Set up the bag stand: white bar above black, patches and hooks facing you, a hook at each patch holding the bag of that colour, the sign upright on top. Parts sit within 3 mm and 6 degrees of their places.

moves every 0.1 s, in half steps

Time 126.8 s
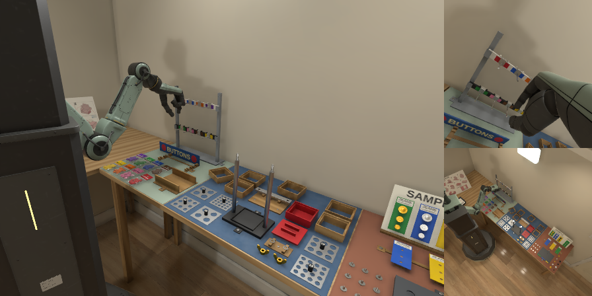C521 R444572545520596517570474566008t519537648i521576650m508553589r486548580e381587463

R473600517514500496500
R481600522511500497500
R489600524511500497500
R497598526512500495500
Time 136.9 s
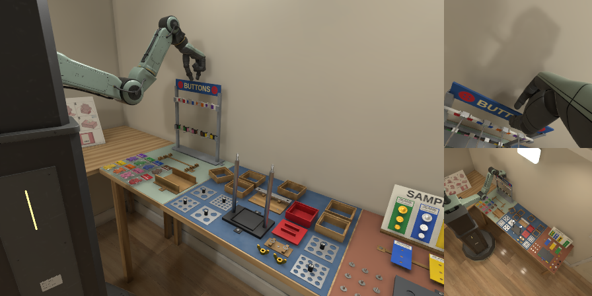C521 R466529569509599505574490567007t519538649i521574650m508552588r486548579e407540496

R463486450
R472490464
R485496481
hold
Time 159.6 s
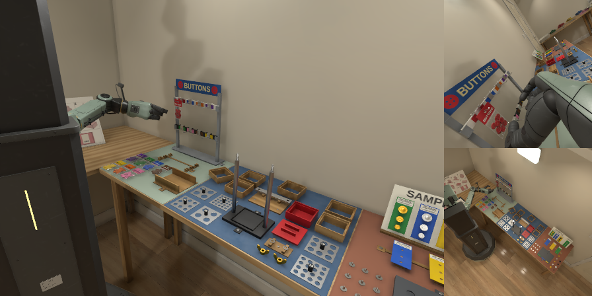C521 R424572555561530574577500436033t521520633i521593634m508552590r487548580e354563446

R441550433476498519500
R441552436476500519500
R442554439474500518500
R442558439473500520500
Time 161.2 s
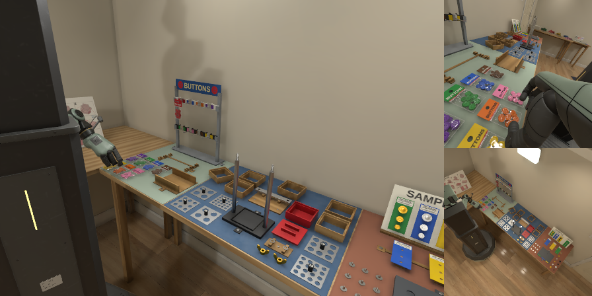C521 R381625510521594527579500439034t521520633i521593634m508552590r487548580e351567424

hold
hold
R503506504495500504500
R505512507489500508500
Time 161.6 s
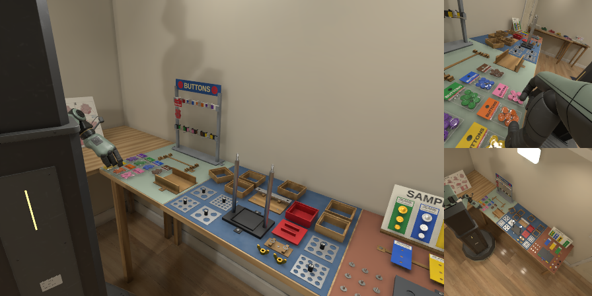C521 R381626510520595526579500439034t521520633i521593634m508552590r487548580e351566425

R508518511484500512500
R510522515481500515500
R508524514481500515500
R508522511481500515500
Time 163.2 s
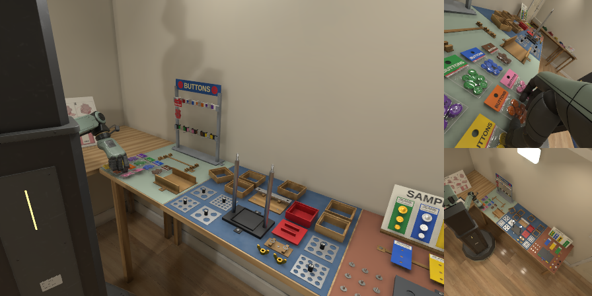C521 R383637513501600500579500439024t522526629i522586631m508552590r487548580e352564443

R500508500i500496500
R498508499t499496501i500498499
Rt500498501i501496499m500500498r500500498
Rt500501500i501494498m500499496r500500496
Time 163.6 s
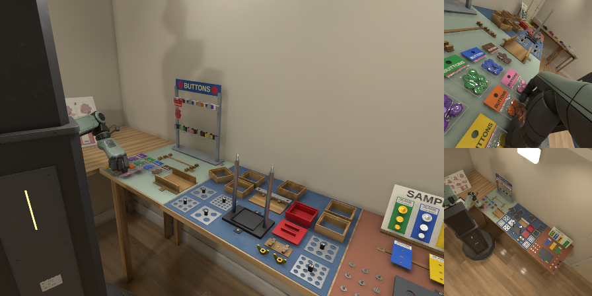C521 R383637513500600500579500439025t522524630i523585630m508552589r487548579e352564443

hold
Rt500501500i500498500m500500496r500500496
R501506498m500500496r500500497
R499490497505500496500m500500496r500501497
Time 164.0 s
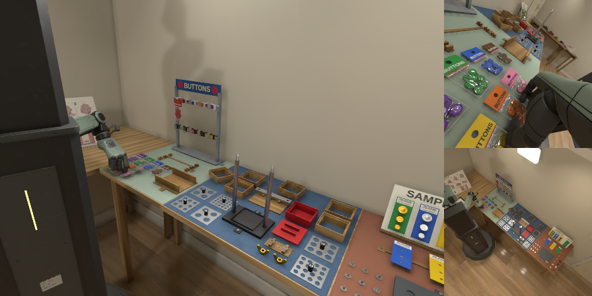C521 R383636513500600501579500439024t522525630i523584630m508552583r487548574e352564443

R500474496510500490500
R507464499509500491500t501506497i501495499m500501498r500501498
R517462502507500495500m500501498r500501498
R536452508508500493500t501507497i501494499m500501497r500501497
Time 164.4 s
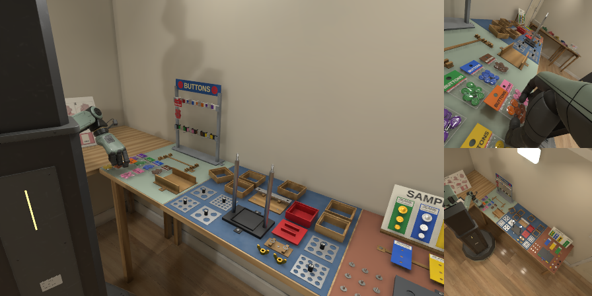C521 R386628513506599508579500439024t523526629i523584631m508553580r486550571e352565438

R554440514513500489500i501492498m500501497
R565434515520500484500m500501497r500501498
R569436515525500479500r500501498
R572438519529500477500
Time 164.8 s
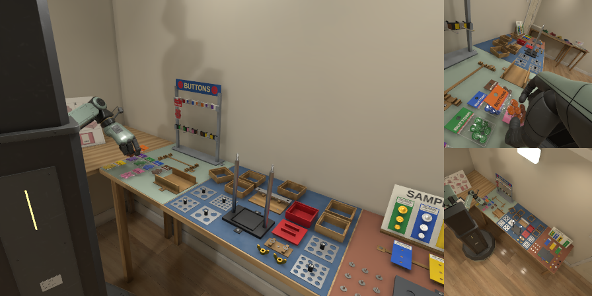C521 R399616517516596521579500439024t523526629i522585631m508554577r486551569e353566434

R573442521529500477500
R576446523529500477500
R578446524530500475500
R579448527530502475500
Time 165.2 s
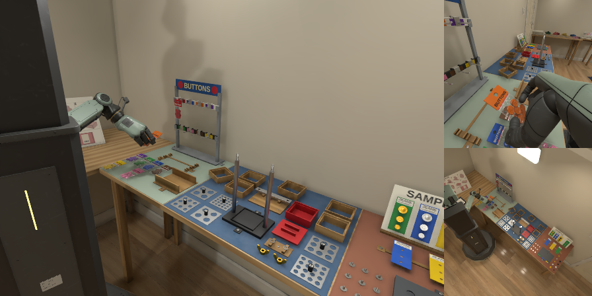C521 R417602523531585541580500439024t523526629i522585632m508554577r486551568e353566431

R579452527531502476500
R579454530531500476500
R579456531530500475500
R581458535530500475500
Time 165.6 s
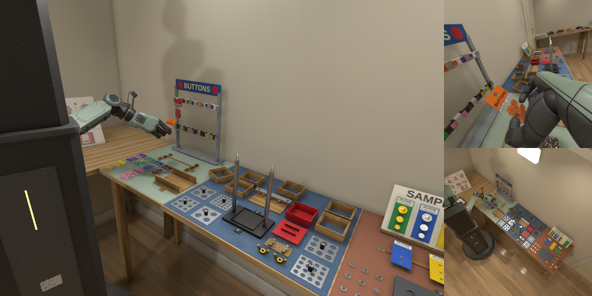C521 R435591530545568558579500439024t523526629i522585632m508554577r486551568e355566432

R580460537530500478500
R576462539530500478500
R570466538529500477500
R553476533523500483500
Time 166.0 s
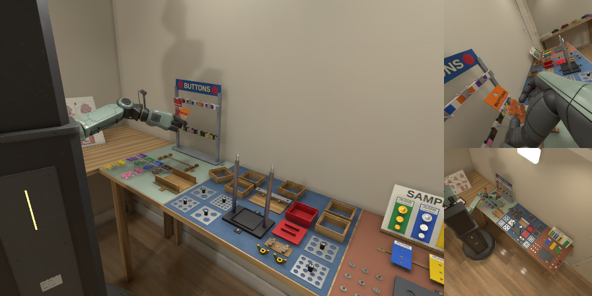C521 R453582539555545571579500439024t523526629i522585632m508554577r486551568e359565438

R534484525516500488500
R515492515508500493500t499505498i501491497m500500499
R504498505504500497500
R500500500
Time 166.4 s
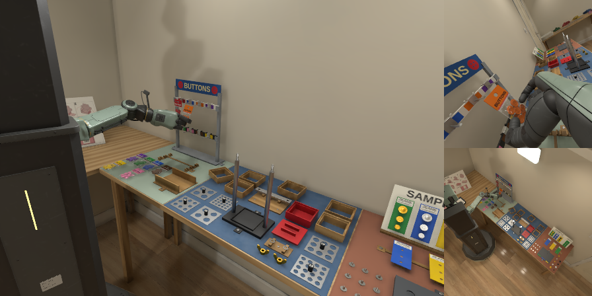C521 R458579542557536574579500439024t523526629i522585632m508554576r486551568e361564441

hold
R499498502
R506488510499500497500
R515480519498502495500
R519486524501502494500
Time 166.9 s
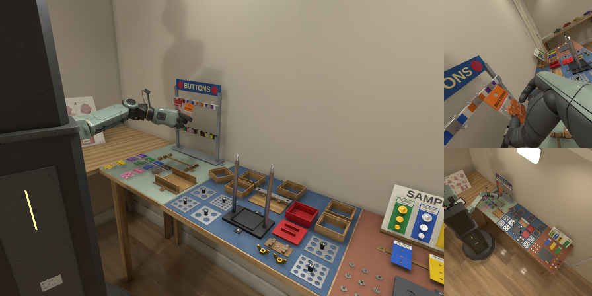C521 R459577544558535573579498439024t523526629i522585632m508554576r486551568e362563443

R520498527503500495500
R516504520506500494500
R512506516508500493500
R508506511508500493500
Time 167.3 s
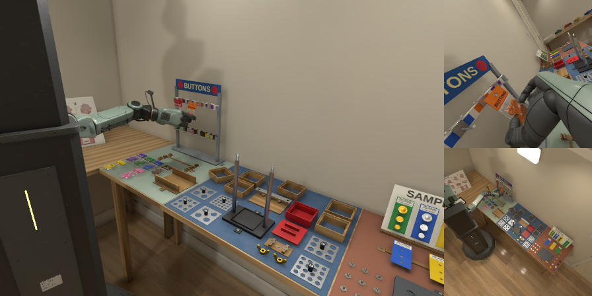C521 R463577549560531574579497438024t523526629i522585632m508554576r486551568e365562448

R507506508507500495500
R507506508507500495500
R508506511507500495500
R507506508507500495500
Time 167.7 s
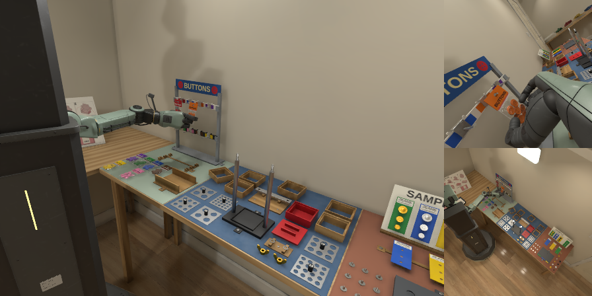C521 R464578551561523576579497438024t523526629i522585632m508554576r486551568e366561450

R507504508508500493500
R507504508508500493500
R505504507507500495500
R505504507507500495500
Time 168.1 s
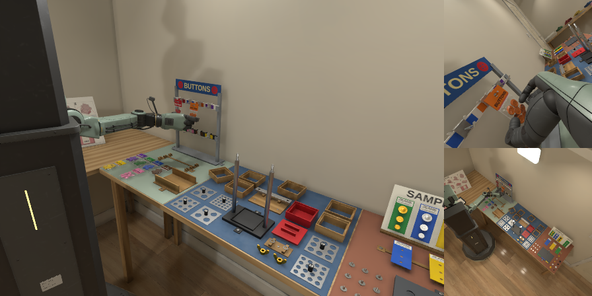C521 R466579553562515577578497438024t523526629i522585632m508554576r486551568e368560453

R506504510508500493500
R505504507507500495500
R503504506506498497500
hold
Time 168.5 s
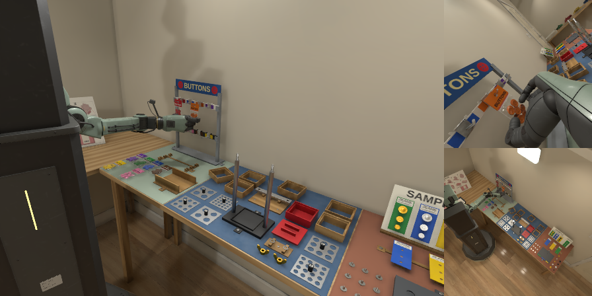C521 R467579555562509578578497438024t523526629i522585632m508554576r486551568e369559456

hold
R500500500
hold
R500500500501500498500t499504499i501493497
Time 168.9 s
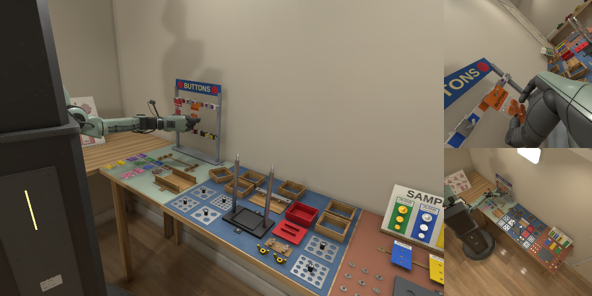C521 R467579555562507578579497438024t523526629i522585632m508554576r486551568e369559456

Rt500501500i501498499
Rt500499500i500501500
hold
Ri499502500
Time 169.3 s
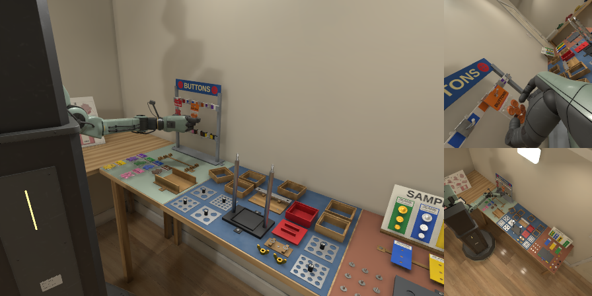C521 R467579555562507578579497438025t522525629i522585631m508554576r486551568e369559456

Rt500498500
Rt499496501i499505500m500499505r500498505
Rt500498499i500504499m500498509r500497507
Ri500502499m500498509r500497508
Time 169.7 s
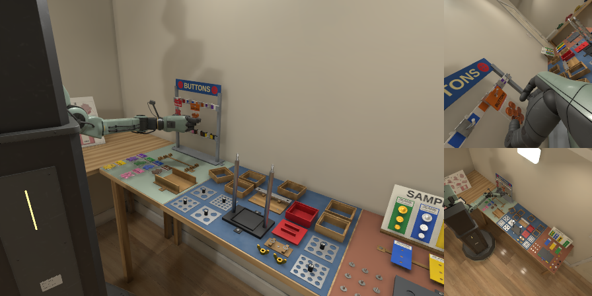C521 R467579555562507578579497438030t522522630i522590631m508552581r487549572e369559456

Rm500500507r500499506
Rm500501505r500500504
Rr500501503
R499500497
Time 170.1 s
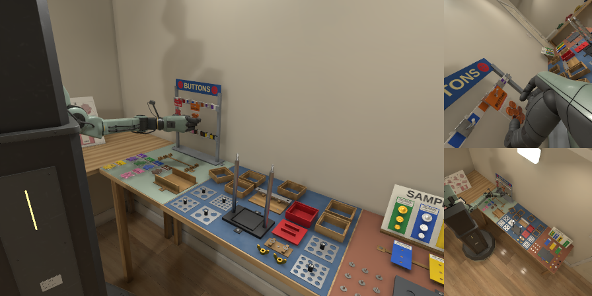C521 R467579555562507578579497438029t522523628i522590631m508553589r487549579e369559456

R495498493r500500501
R491498488
R488500484
R490500485
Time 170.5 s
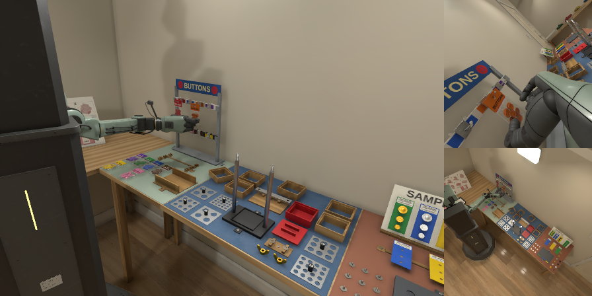C521 R466579553562507578579497438029t522523628i522590631m508553589r487548580e368560453

R493500492
R498500499
hold
R500500500500502500500
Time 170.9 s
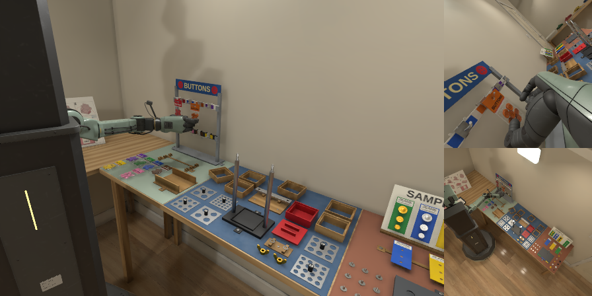C521 R465579552562507578579497438029t522523628i522590631m508553589r487548580e367560452

hold
hold
R500480500501500503500t500501500i500499500
R502458501501502503500t500505500i501495500
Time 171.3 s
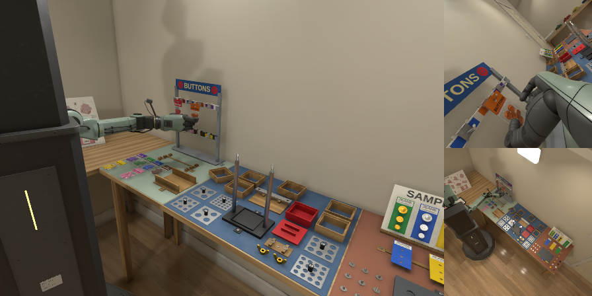C521 R465576552562507578578498438028t522523628i522589631m508553589r487548580e367560452

R503444504500504504500t500508500i501492500
R503440506t500504500i501495500
R510454515501502503500t500503500i500495500
R516476520i500496500
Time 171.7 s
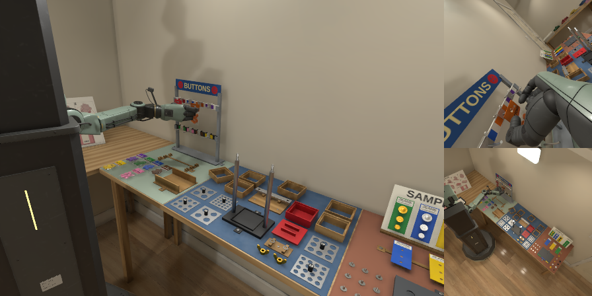C521 R467565554564509577577500436018t522530628i523581631m508553589r487548580e367560453

R515490518t500502500
R511498513t500503500
R508498511t500499500i500499500
R507498508t500502499i500497499m500500499r500500498
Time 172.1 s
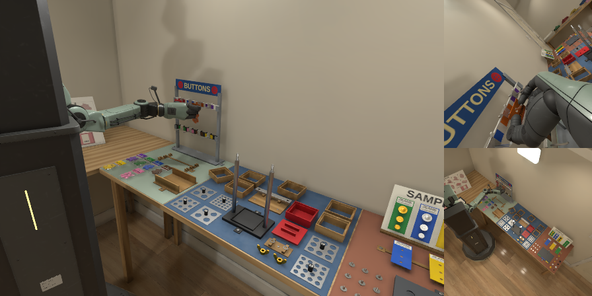C521 R469565558564509577577500436016t522531628i523579630m508553589r487548580e370558457

R504500505t500502500i500501500m499500500r501500500
Rt500501500i500499500r501500500
Rt500503499i500497499m500500498r500500498
Rt500504499m500500496r499500496
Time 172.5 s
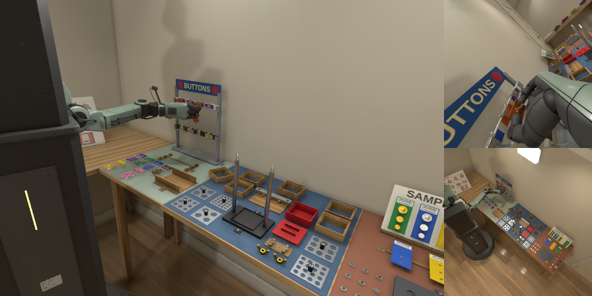C521 R470565558564509577577500436011t523534628i524576630m508553588r487548578e370558458

Rt500500501i500502500m500500501r499500501
hold
hold
hold
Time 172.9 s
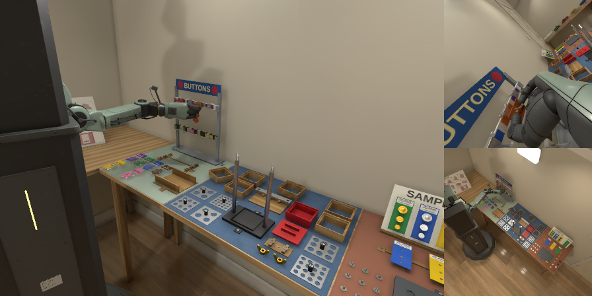C521 R470565558564509577577500436013t522534629i523579630m508553589r486548579e370558458

hold
hold
hold
hold
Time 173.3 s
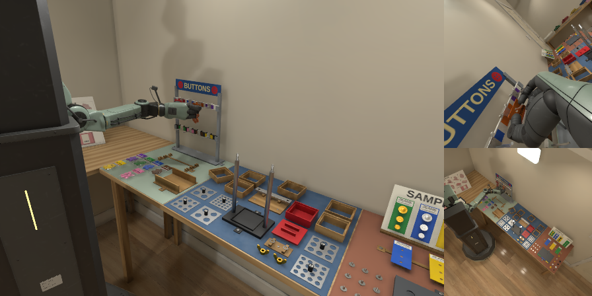C521 R470565558564509577577500436013t522534629i523579630m508553589r486548580e370558458

hold
R488500484t500498500i500502501
R474500468t500494500i499505501
R464500458496500503500t500491501i499508500
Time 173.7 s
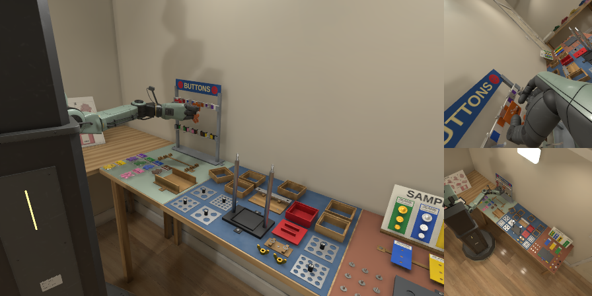C521 R466565553564510576577500436019t522530629i523583631m508553589r486548580e368560454

R458500456493500505500t499490502i498510502
R443510458487500511500t498492504i498508504
R429520463481500515500i499505503
R418526467478498515500
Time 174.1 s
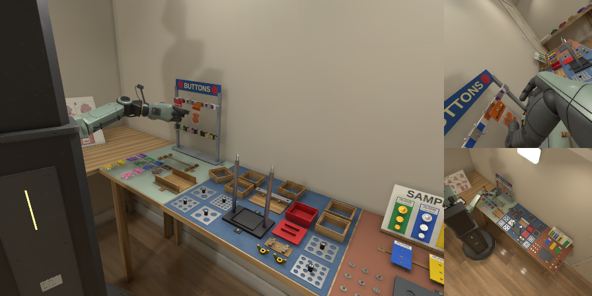C521 R452568544562524575577500436033t521521633i521592634m508553589r486548580e360564442

R413530466477498517500
R411534467479500518500
R412536470479500518500
R411540472479498518500
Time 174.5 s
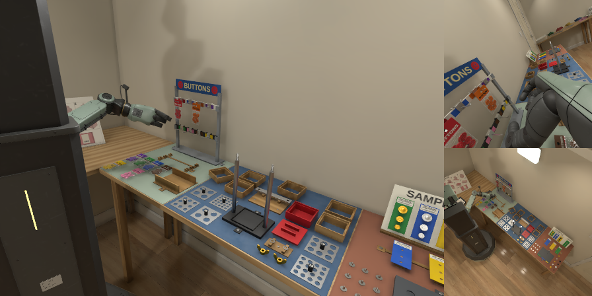C521 R434576537558542570577500436033t521520633i521593634m508553589r486548580e354566433

R412542473477498517500
R414544474477500517500
R415548476479500518500
R416548479479498518500
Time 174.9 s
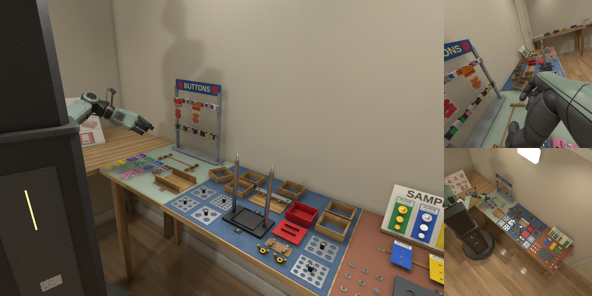C521 R412588530550562561578500437033t520520633i521593634m508553589r486548580e352566428

R416550479479498518500
R418552478477500517500
R418556478476500519500
R418558483478498520500
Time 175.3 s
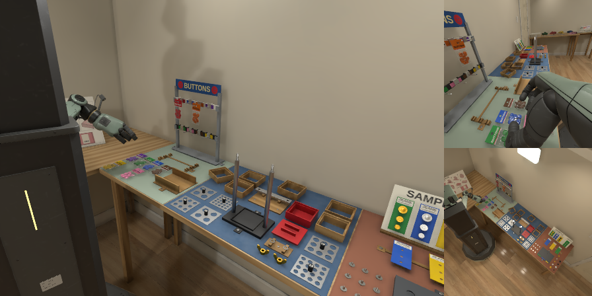C521 R393600525540577549578499438033t520520633i521593634m508553589r486548580e351566427

R420560484478498520500
R424562486475500521500
R425564487475500521500
R429568488478498520500
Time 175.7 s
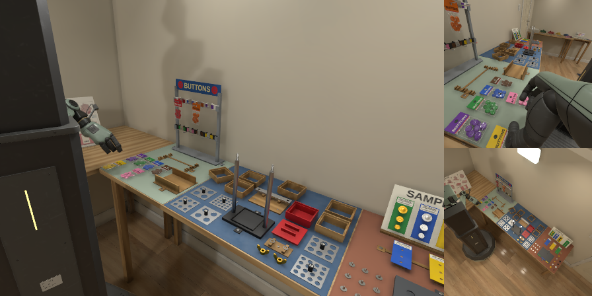C521 R376615520528589535579499438033t520520633i521593634m508553589r486548580e349566431

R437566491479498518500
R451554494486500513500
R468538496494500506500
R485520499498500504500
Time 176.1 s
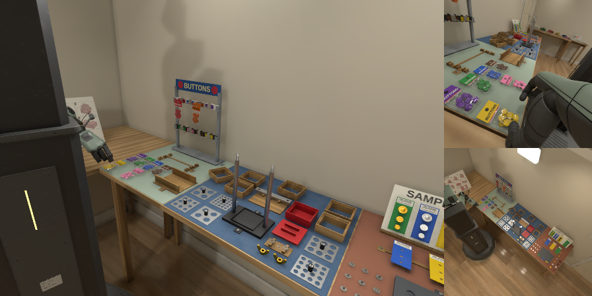C521 R366625519522594527579500439033t520520633i521593634m508553589r486548580e347565435

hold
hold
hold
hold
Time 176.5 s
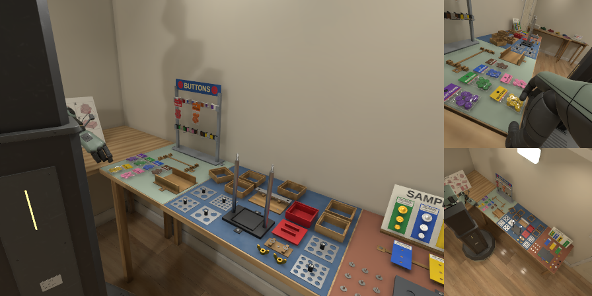C521 R366626519521594527579500439033t520520633i521593634m508553589r486548580e347565436

R513504493496504503500
R528508486493508505500
R536510483491510509500
R539512483488512509500
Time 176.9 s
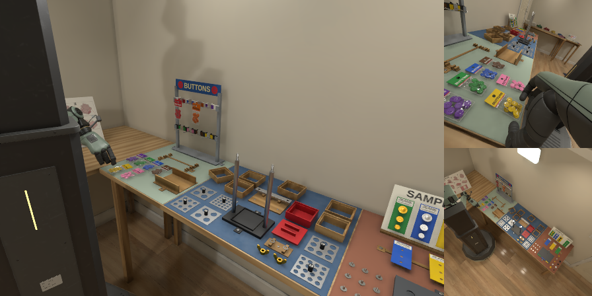C521 R372628515518596521575501434033t520520633i521593634m508553589r486548580e348565436

R530516491487508511500
R515518501487502511500
R508518507484500512500
R507518508484500512500
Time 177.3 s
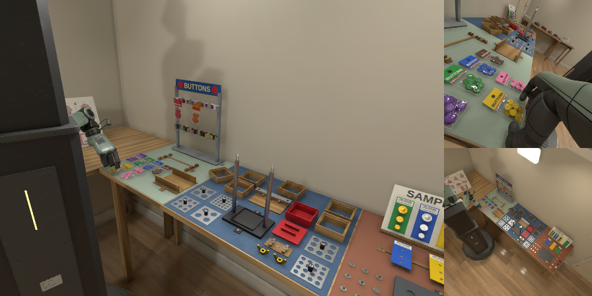C521 R375632515509599509573500432033t520520633i521593634m508553589r486548580e350564442

R507520508486500513500
R506518506489500512500
R503514504491500509500
R502512501493500505500
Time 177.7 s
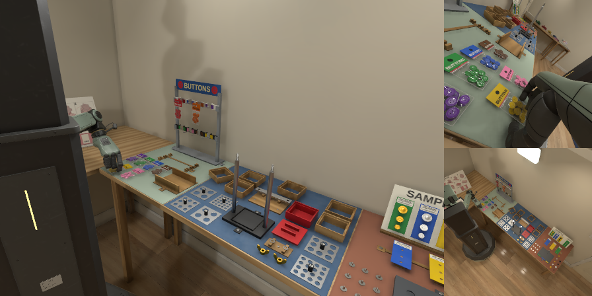C521 R376636516501600501573500432033t520520633i521593634m508553589r486548580e351563448

hold
hold
hold
hold
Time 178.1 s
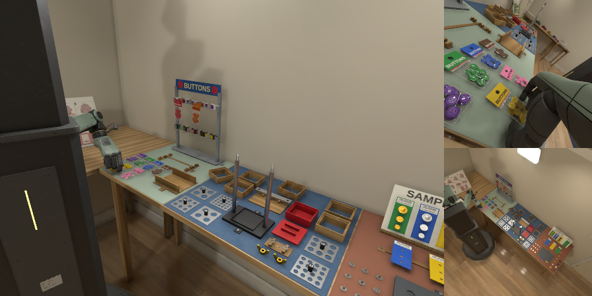C521 R376636516500600500573500432033t520520633i521593634m508553589r486548580e351563449

hold
R500504500t502504495i501496496
R500508500t502507495i501493496
R500506500t501510496i501491497
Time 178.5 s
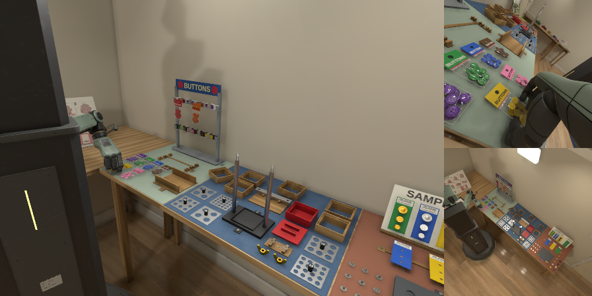C521 R376637516500600500573500432028t522524629i522589631m508553589r486548580e351562450

R500504500t499500500i500499499
R500504500t500501500i500498499m500500498r500500498
Rt500501499m500500496r500500496
Rt501504499i501496499
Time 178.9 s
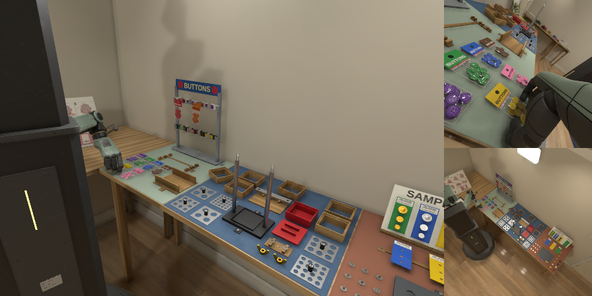C521 R376638516500600500573500432025t522526628i522587630m508553586r486548577e351562450

Rm500500496r500500496
Rm500500496r500501497
R500498500
R498484499506500497500
